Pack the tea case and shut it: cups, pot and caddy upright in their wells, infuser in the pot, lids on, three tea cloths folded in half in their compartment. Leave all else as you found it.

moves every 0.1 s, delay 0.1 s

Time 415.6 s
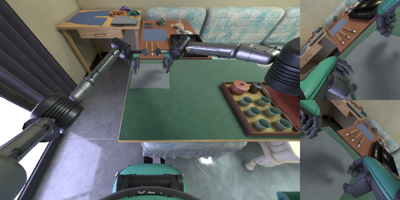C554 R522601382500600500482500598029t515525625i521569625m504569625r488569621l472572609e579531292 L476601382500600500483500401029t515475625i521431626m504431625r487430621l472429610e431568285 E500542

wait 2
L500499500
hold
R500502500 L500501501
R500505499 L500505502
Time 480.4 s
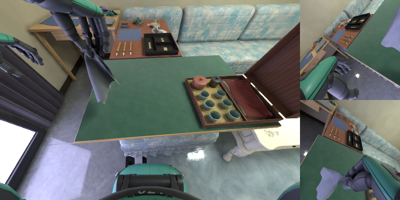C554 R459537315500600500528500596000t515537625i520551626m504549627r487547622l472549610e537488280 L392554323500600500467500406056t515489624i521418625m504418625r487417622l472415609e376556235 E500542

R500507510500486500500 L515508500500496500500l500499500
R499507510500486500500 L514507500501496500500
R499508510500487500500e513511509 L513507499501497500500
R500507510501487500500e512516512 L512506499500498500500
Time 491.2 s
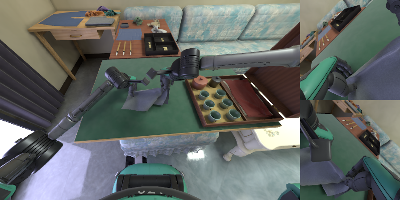C555 R515590332500600500475500597000t515537625i520551626m504549627r487547622l472549610e600519280 L475609342500600500491500400026t515474625i521433625m504433625r487434622l472431609e412585261 E500542

L500500497t500494499i500505500m500505500r500506500l500505500
L499500497t500495500i500505500m500505500r500506500l500505500
L499500497t500496500i500505500m500505500r500505500l500505500
L499500497t500496500i500505500m500505500r500506500l500505500
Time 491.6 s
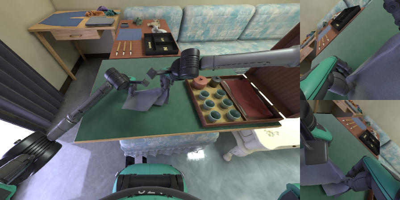C555 R515590332500600500475500597000t515537625i520551626m504549627r487547622l472549610e600519280 L475609340500600500491500400014t515468624i521439626m504439625r487442622l472437609e412585260 E500542

L500500497t499495500i500506500m500505500r500506500l500505500
L500500497t499495500i500506500m500505500r500506500l500505500
Lt499495500i500506500m500505500r500506500l500505500
Lt500494500i500507499m500506500r500505500l501505500
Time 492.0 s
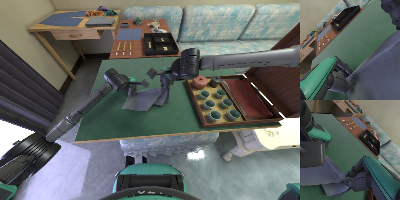C555 R515590332500600500475500597000t515537625i520551626m504549627r487547622l472549610e600519280 L475609339500600500491500400004t515464625i521445626m504445626r487449622l472443609e411585260 E500542

Lt500494499i500507498m500506499l501505500
Lt500492499i500507498m500507499l500505500
Lt500491497i499506498m500504498l500504500
Lt501484495i498509497m501505497
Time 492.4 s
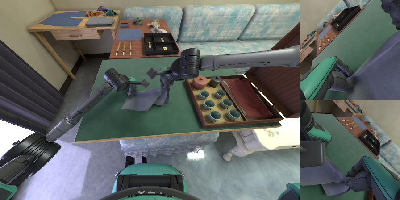C555 R515590332500600500475500597000t515537625i520551626m504549627r487547622l472549610e600519280 L475609339500600500491500400001t515464626i522448626m504448627r487452622l472449609e411585260 E500542

Lt502477492i498513495m501507496
Lt502477491
Li499513495
R500499500 L500500499
R500497500 L499496498t502477492
R500494501 L498492497e495495501
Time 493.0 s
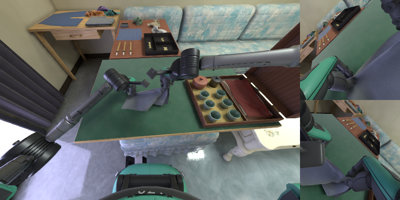C555 R515590332500600500475500597000t515537625i520551626m504549627r487547622l472549610e600519280 L475609339500600500491500400000t515463625i522449626m504447627r487453622l472451609e411585260 E500542

R500493501 L498488497
R500493501 L498487497
R500494500 L498487498
R500494501 L498488498
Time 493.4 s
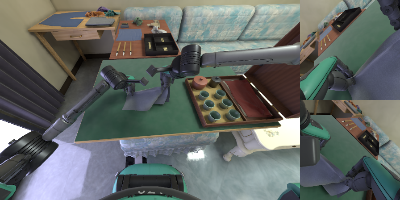C554 R515588332500600500475500597000t515537625i520551626m504549627r487547622l472549610e600518280 L474605338500600500491500400000t515463626i522449626m504447627r487453622l472451609e410584261 E500542

R500494501 L498488498
R500494501 L497488497
R500493501 L497487497
R500493501 L498487497
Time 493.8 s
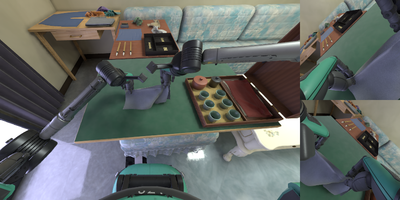C554 R515585333500600500475500597000t515537625i520551626m504549627r487547622l472549610e600517279 L473600337500600500491500400000t515463626i522449626m504447627r487453622l472451609e409583261 E500542

R500493501 L498487497
R500494500 L498486497
R500494500 L497485497
R500494501 L498484496
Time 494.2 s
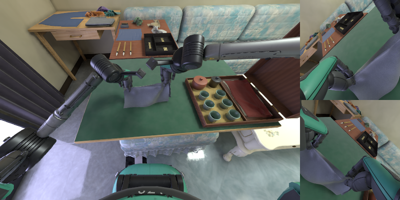C554 R514583333500600500475500597000t515537625i520551626m504549627r487547622l472549610e600516279 L472594336500600500491500400000t515463626i522449626m504447627r487453622l472451609e409582262 E500542

R500493501 L498485496
R500493501 L498485496
R500494501 L497484496
R500494501 L497485496
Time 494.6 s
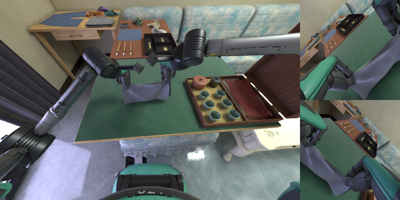C554 R514580334500600500475500597000t515537625i520551626m504549627r487547622l472549610e600515278 L471588334500600500491500400000t515463626i522449626m504447627r487453622l472451609e408580264 E500542

R500494500 L498485496
R500493500 L498484496
R500493500 L498484496
R500494501 L498486496
